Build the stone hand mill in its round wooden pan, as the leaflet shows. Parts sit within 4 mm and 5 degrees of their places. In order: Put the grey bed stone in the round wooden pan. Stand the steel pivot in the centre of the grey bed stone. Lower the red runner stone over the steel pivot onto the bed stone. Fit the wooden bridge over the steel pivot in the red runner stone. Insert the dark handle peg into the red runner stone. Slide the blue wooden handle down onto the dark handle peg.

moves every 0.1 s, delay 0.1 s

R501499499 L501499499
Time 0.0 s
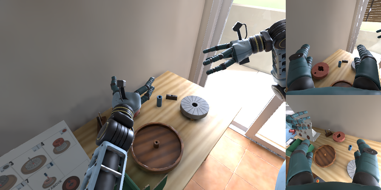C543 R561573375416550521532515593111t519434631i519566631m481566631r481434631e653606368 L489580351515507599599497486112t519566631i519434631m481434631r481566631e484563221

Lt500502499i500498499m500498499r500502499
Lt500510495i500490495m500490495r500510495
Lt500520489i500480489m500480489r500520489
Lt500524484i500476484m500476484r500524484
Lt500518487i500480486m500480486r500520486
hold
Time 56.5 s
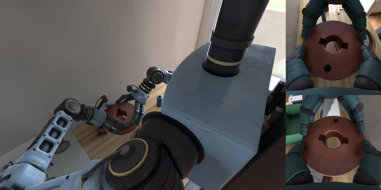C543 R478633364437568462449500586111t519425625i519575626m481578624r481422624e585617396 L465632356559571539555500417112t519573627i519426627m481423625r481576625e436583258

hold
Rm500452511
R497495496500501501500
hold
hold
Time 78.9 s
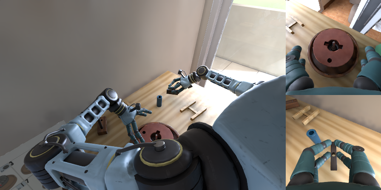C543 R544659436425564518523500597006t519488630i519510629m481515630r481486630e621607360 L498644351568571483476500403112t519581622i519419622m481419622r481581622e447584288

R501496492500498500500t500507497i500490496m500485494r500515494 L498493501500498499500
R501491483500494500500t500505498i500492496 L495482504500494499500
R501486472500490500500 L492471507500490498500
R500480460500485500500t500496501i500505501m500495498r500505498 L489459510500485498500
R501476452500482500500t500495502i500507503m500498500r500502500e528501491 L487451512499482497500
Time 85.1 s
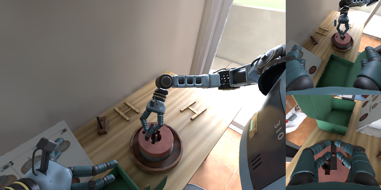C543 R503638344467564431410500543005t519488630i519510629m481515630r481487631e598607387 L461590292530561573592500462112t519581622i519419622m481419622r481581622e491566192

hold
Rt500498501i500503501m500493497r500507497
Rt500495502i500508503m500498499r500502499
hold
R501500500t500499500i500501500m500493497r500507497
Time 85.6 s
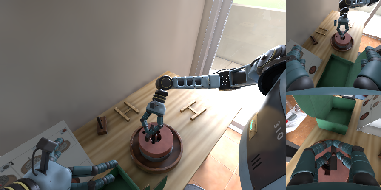C543 R503640344467564431410500543001t519490629i519507628m481515630r481486631e598608387 L461590292530561573592500462112t519581622i519419622m481419622r481581622e491566192

Rt500506498i500492497m500486495r500514495
Rt500507497i500490495m500485494r500515493
Rt500505498i500492497r500514494
Rt500501499i500497499m500488495r500512495
Rt500495502i500507503m500498499r500502499
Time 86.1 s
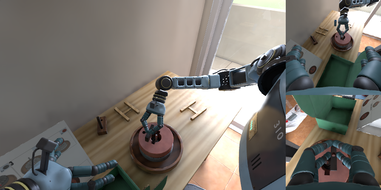C543 R503640344467564431410500543000t519492628i519505627m481514630r481487630e598608387 L460590292530561573592500462112t519581622i519419622m481419622r481581622e491566192

Rt500495502
R504500500i500505502m500496499r500504499
R507500501t500503499i500496498m500489496r500511496
R513500502500501500500t500507497i500490495m500485494r500515494
R517501502i500491496
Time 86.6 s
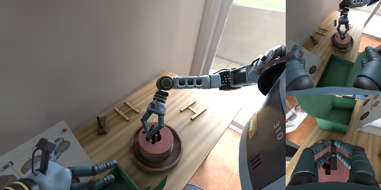C543 R505640344467564431410500543000t519491629i519506627m481514630r481487630e600607388 L460590292530561573592500462112t519581622i519419622m481419622r481581622e491566192

R519501502
R517502502t500498501i500503501m500493497r500507497
R512503502t500495502i500507503m500498499r500502499
R507505501
R503507501t500499500i500501500m500493497r500507497
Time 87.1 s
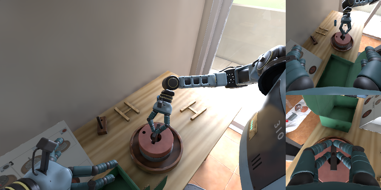C543 R511642345467564431410500543005t519488630i519510629m481515630r481486630e606606389 L461590292530561573592500462112t519581622i519419622m481419622r481581622e491566192

R501510501t500505498i500492497m500486495r500514495
R500513501t500507497i500490496m500485494r500515494
R500515501t500505498
R500515501t500501500i500498499m500488496r500512495
R500515501t500495502i500507503m500498500r500502499
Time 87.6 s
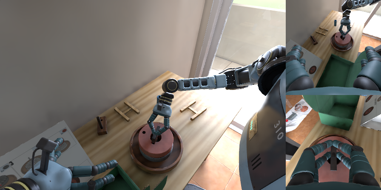C543 R511647346467564431410500543000t519492628i519505627m481514630r481487630e606607387 L460590292530561573592500462112t519581622i519419622m481419622r481581622e491566192

R501516501
R501515500t500497501i500505502m500496499r500504499
R501511500t500503499i500496498m500489496r500511496
R501507500t500507497i500490495m500485494r500515494
hold
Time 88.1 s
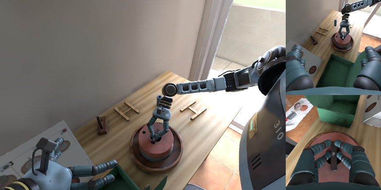C543 R511652346467564431410500543002t519490629i519508628m481515631r481487630e605608386 L460590292530561573592500462112t519581622i519419622m481419622r481581622e491566192

Ri500495498
Rt500498501i500503501m500492497r500507497
Rt500495502i500507503m500497499r500502499
hold
Rt500496501i500506502m500497499r500502499
Rt500494501i500508502m500502500r500497500
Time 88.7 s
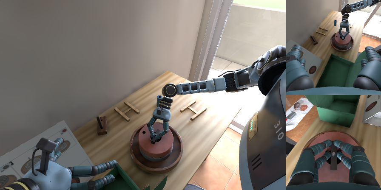C543 R511653346467564431410500543006t519488630i519510629m481515631r481486630e605609386 L460590292530561573592500462112t519581622i519419622m481419622r481581622e491566192

Rt500489502i500513502m500508501r500490501
R501499499t500488501i500514501m500511500r500488500
Rm500509500r500490500
Rr500494500
Rt500498500i500502500r500495501
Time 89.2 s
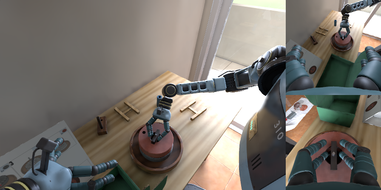C543 R511653346467564431410500543033t519475631i519525631m481524631r481477630e605609386 L460590292530561573592500462112t519581622i519419622m481419622r481581622e491566192

Rm500503500r500494501
hold
Rm500503501r500495501
R501499500m500501500r500496501
Rr500496501
R501496500
R502492501m500499500
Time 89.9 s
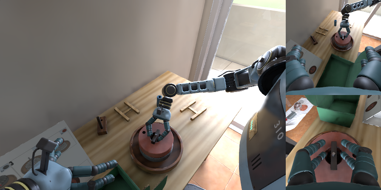C543 R511653346467564431410500543037t519473631i519526631m481527631r481472631e605609386 L460590292530561573592500462112t519581622i519419622m481419622r481581622e491566192

R501485503500501500500r500501500
R500478506500502500500r500502499
R493474510500504500500r500503499
R482477515499508501500
R469483518498513501500t500501500i500499500m500499500
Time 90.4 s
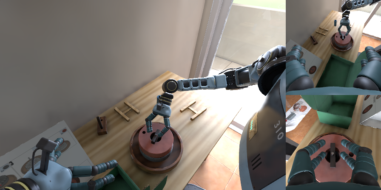C543 R510646348465565432411500545037t519473631i519526631m481527631r481472631e606607388 L461590292530561573592500462112t519581622i519419622m481419622r481581622e491566192

R456491521498518502500t500505499i500493499m500494499r500506499
R448496522498520502500t500501500i500499500m500499500r500501500
R443499523498522502500t500505499i500493499m500493499r500507499
R442500523498523502500t500501500i500499500m500499500r500501500
R442500523499523503500t500500501i500501501m500501501r500500501
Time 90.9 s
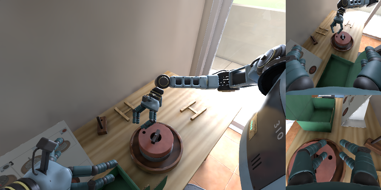C543 R491642356449562440424501565030t519476631i519523631m481523630r481476630e596609386 L460590292530561573592500462112t519581622i519419622m481419622r481581622e491566192

R442500523499523503500t500498501i500503501
R442500523499523503500
R442500523499523503500m500501500
R442500522500523503500
R445500521500522503500
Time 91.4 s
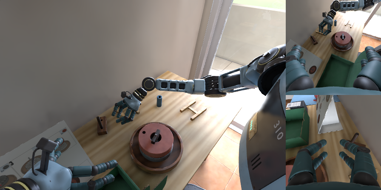C543 R464642366430558459450501586031t519476631i519524631m481524631r481476631e579611380 L460590292530561573592500462112t519581622i519419622m481419622r481581622e491566192

R452500518500520503500
R462500515500516502500
R476500509501511502500
R488499505501506501500
R496499502
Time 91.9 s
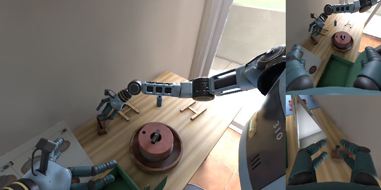C543 R443643373420556479475501597032t519476631i519524631m481524631r481476631e563608372 L460590292530561573592500462112t519581622i519419622m481419622r481581622e491566192

hold
hold
hold
hold
R500502502
R498505504
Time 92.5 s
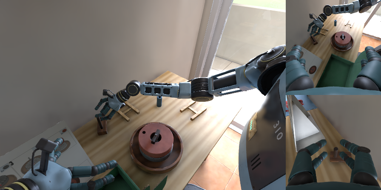C543 R442643374419556480476500597032t519476631i519524631m481524631r481476631e563607372 L460590292530561573592500462112t519581622i519419622m481419622r481581622e491566192

R493511505500501500500
R488516504
R486517502
R487515499
R492510498
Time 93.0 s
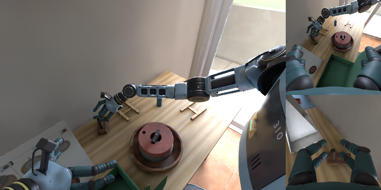C543 R438648375419556480477500597032t519476631i519524631m481524631r481476631e557605369 L460590292530561573592500462112t519581622i519419622m481419622r481581622e491566192

R496505499
hold
R500499500
hold
hold
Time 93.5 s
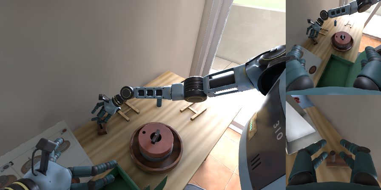C543 R436651375419556481477500597032t519476631i519524631m481524631r481476631e553602367 L460590292530561573592500462112t519581622i519419622m481419622r481581622e491566192

hold
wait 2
R503499499
Rt500507500i500494500m500494500r500507500
R503499499t500503499i500497499m500498499r500503499
Rt500505498i500492498m500492498r500508498
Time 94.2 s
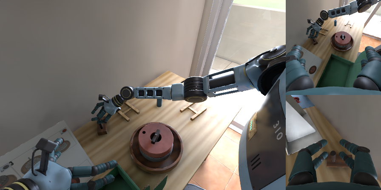C543 R436651374419556481477500597024t519480631i519521631m481521631r481479631e553602367 L460590292530561573592500462112t519581622i519419622m481419622r481581622e491566192

Rt500505500i500495500m500495500r500505500
Rt500503501m500497501
Rt500503501i500497501m500497501r500503501
Rt500504500i500496500m500496500r500504500
Rt500501500i500499500m500499500r500502500
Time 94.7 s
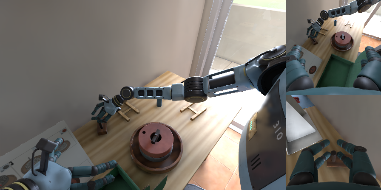C543 R436651374419556481477500597013t519485631i519515631m481516631r481485631e553602367 L460590292530561573592500462112t519581622i519419622m481419622r481581622e491566192

Rt500504499i500494498m500494498r500506498
Rt500505497i500491496m500491496r500510496
Rt500505498
Rt500504499i500494498m500490497r500510497
Rr500510496
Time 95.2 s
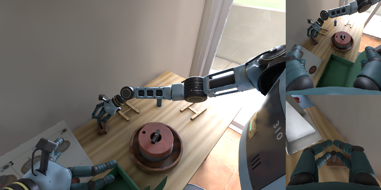C543 R436651374419556481477500597000t519491629i519506628m481514630r481487631e553602367 L460590292530561573592500462112t519581622i519419622m481419622r481581622e491566192

hold
hold
Rt500496502i500507503m500498500r500501500
Rm500497500
Rr500502500
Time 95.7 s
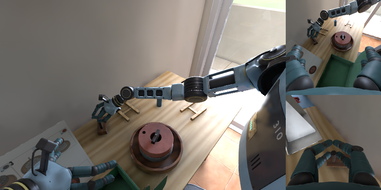C543 R436651374419556481477500597005t519489631i519510630m481515631r481486631e553602367 L460590292530561573592500462112t519581622i519419622m481419622r481581622e491566192

Rm500496500
Rm500496500r500504500
Rm500495499r500504499
Rr500505499
Rm500495498
R502497499r500506498
R502494499m500494498
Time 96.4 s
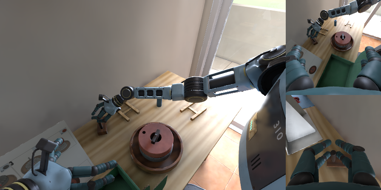C543 R436651374419556481477500597008t519488631i519512631m481514632r481485632e553602367 L460590292530561573592500462112t519581622i519419622m481419622r481581622e491566192

R502488500r500507498
R502481500r500507497
R502474500m500494497
R502470500m500493497r500508497
R502474500r500508497
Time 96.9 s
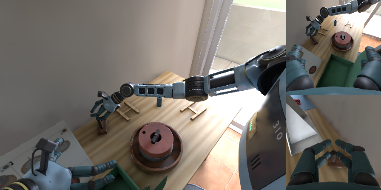C543 R436643374419556481477500597008t519488631i519512631m481514632r481486632e555603369 L460590292530561573592500462112t519581622i519419622m481419622r481581622e491566192

R502482500
R502491500
Rm500492497r500509496
hold
hold
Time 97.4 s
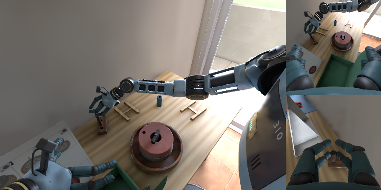C543 R436638374419556481477500597008t519488631i519512631m481514632r481486631e556603371 L460590292530561573592500462112t519581622i519419622m481419622r481581622e491566192

Rm500491496
Rr500510496
R504498499
R507497498500499500500m500491496e505501505
R517494494500498500500m500490496e517507509
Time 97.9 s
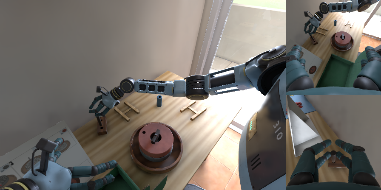C543 R437638374419556481477500597008t519488631i519512631m481514631r481486631e557603371 L460590292530561573592500462112t519581622i519419622m481419622r481581622e491566192

R530491489500497500500r500511496
R544488483500495501500
R554485480500494501500m500489497
R560483477500493500500
R563482476500492500500r500512496
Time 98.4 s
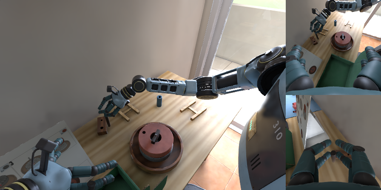C543 R455633368420556476471499596008t519488631i519512631m481514632r481486631e575610378 L460590292530561573592500462112t519581622i519419622m481419622r481581622e491566192

R563482475499492500500
R563482475499492500500m500488496
R562482476499492500500e553493515
R561483476500492500500m500488495r500513495e552488515
R554488479500493500500m500488495
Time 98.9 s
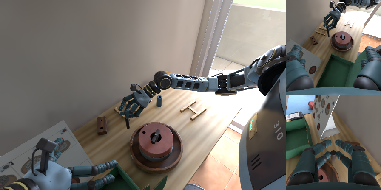C543 R479626359423556469462499592008t519488631i519512631m481514632r481486632e594611383 L460590292530561573592500462112t519581622i519419622m481419622r481581622e491566192

R545494482500494500500
R530502488
R518508493499497499500m500487495r500514495
R508508497m500487494
R503506499
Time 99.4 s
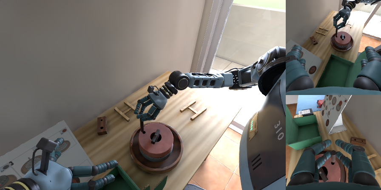C543 R495626354425556463456499590008t519488631i519512631m481513632r481486632e610607387 L461590292530561573592500462112t519581622i519419622m481419622r481581622e491566192

Rr500514494
Rm500487494r500515494
hold
Rr500515493
Rm500486494
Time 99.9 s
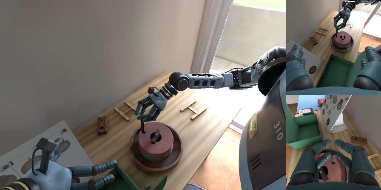C543 R495627354426556463455500589008t519488631i519512631m481513631r481486632e610607387 L461590292530561573592500462112t519581622i519419622m481419622r481581622e491566192

hold
Rr500515493
hold
Rr500516493
Rm500485494
R502500500
R503501500
R504501500
R505502500m500484494
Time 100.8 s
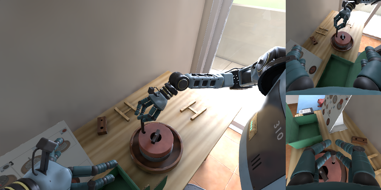C543 R495627354426556463455500589008t519488631i519512631m481513631r481487631e611607387 L460590292530561573592500462112t519581622i519419622m481419622r481581622e491566192

R505503500r500517493
R504504500
R502506500m500484493
R502507500r500517492
R501508501m500483493
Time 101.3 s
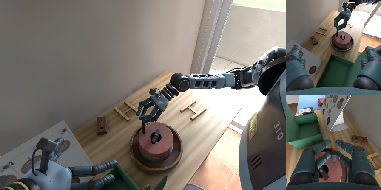C543 R496629354426556463455500589008t519488631i519512631m481513631r481487631e612606386 L461590292530561573592500462112t519581622i519419622m481419622r481581622e491566192

R502508501
R501509501r500518492
R501510501
R501509500
hold
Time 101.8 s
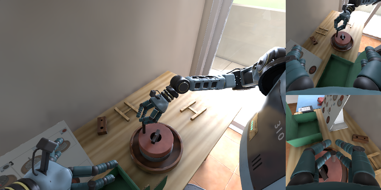C543 R496632354426556463455500589008t519488631i519512631m481513631r481487631e613607386 L461590292530561573592500462112t519581622i519419622m481419622r481581622e491566192

R501504500m500482492
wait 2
Rr500519492
hold
Rr500519491
hold
Rm500481492
hold
Rt500496500i500504500m500485492r500516492
Rt500488500i500512500m500494494r500507494
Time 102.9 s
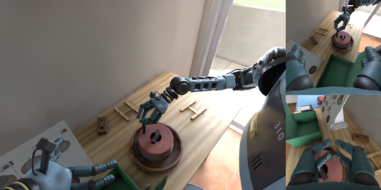C543 R496633354426556463455500589008t519488631i519512631m481513631r481487631e613607386 L461590292530561573592500462112t519581622i519419622m481419622r481581622e491566192

Ri500511500m500496494r500505494
Rm500497496r500503495
Rm500499497r500501497
Rm500500499r500500499
Rm500502500r500498500
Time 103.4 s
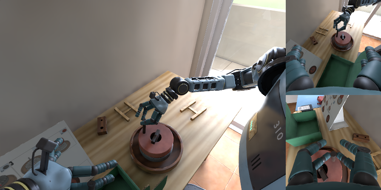C543 R496634354426556463455500589031t519476631i519524631m481515627r481485627e613607386 L460590292530561573592500462112t519581622i519419622m481419622r481581622e491566192

Rm500503501r500497501
Rm500505502r500495502
Rm500506503r500493503
R501499500m500506503r500494503
R501497500r500495502
R501494500
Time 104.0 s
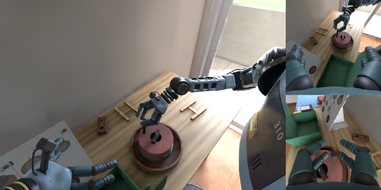C543 R496633354426556463455500589032t519476631i519524631m481522631r481478631e613607386 L460590292530561573592500462112t519581622i519419622m481419622r481581622e491566192

R501488499
R501482499m500501500
R501482499
R501486500
R501492500
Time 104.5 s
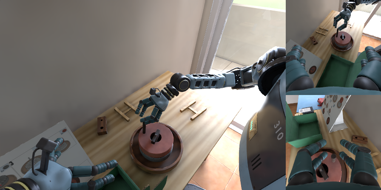C543 R496628354426556463455500590032t519476631i519524631m481524631r481476631e613606387 L460590292530561573592500462112t519581622i519419622m481419622r481581622e491566192

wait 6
R500500500
hold
hold
hold
Rt500504500i500497500m500496500r500504500
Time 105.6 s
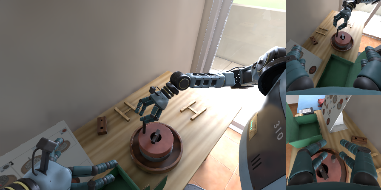C543 R496627354426556463455500589032t519476631i519524631m481524631r481476631e612606387 L460590292530561573592500462112t519581622i519419622m481419622r481581622e491566192

Rt500505500i500495500m500495500r500505500
R502500500t500505500m500495500r500505500
Rt500505500i500495500m500495500r500505500
Rt500505500i500495500m500495500r500505500
Rt500505500i500495500m500495500r500505500
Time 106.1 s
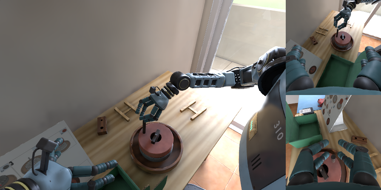C543 R496627354426556463455500589020t519482631i519519631m481518631r481482631e612606387 L460590292530561573592500462112t519581622i519419622m481419622r481581622e491566192

Rt500505500i500495500m500495500r500505500
Rt500505500i500495500m500495500r500505500
Rt500505500i500495500m500495500r500505500
Rt500505500i500495500m500495500r500505500
Rt500505500i500495500m500495500r500505500
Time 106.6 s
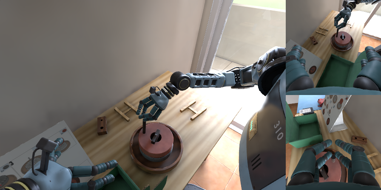C543 R496627354426556463455500589003t519491631i519511631m481510631r481490631e612606387 L460590292530561573592500462112t519581622i519419622m481419622r481581622e491566192

Rt500505500i500495500m500495500r500505500
Ri500495500m500495500r500505500
Rt500507497i500490496m500490496r500510496
R502500500i500491496
Rt500504498i500495497m500494497r500505497
R503501501i500494498r500506498
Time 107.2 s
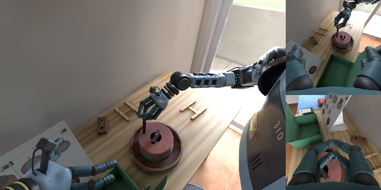C543 R496627354426556463455500589000t519495631i519507631m481506631r481494631e612606387 L460590292530561573592500462112t519581622i519419622m481419622r481581622e491566192

Ri500495498r500505498
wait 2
R502500500m500495497
Rt500503498
hold
Rm500495498
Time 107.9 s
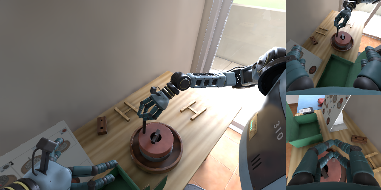C543 R497627355426556463455500589000t519495631i519507631m481506631r481494631e613605387 L460590292530561573592500462112t519581622i519419622m481419622r481581622e491566192

Rt500503499i500496498
Rr500504498
Rm500495498
R501500500i500496498
R501502500r500504498
R501504500t500502499m500496498
R501507499
R500508499r500504498
R499511498
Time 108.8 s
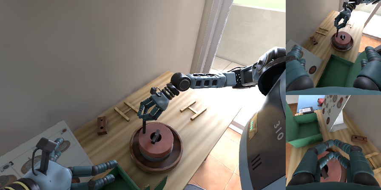C543 R497629355426556463455500589000t519494631i519507631m481507631r481494631e613606387 L461590292530561573592500462112t519581622i519419622m481419622r481581622e491566192

R498513498
R498514499
R499512499r500503498
R500511500
R500511500
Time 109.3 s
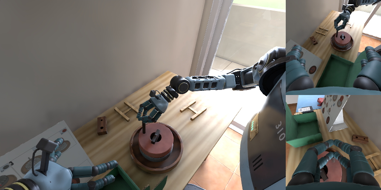C543 R496631354425555463455499590000t519494631i519507631m481506630r481494630e613607386 L461590291530561573592500462112t519581622i519419622m481419622r481581622e491566192

Rm500497499
Ri500497498
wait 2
R501510500r500503499
R501508500
R501503500m500498499
R502497500r500502500
